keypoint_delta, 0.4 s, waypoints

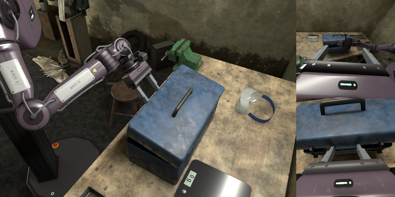R 11 599 656, 57 75 -35, -53 0 -85, 70. L -192 285 959, 48 35 -80, -81 -16 -56, 110. Camera 786, 0 69 73, 100 1 0

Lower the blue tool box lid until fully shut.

R495533503495501489506501508 L500500500500500500500500500
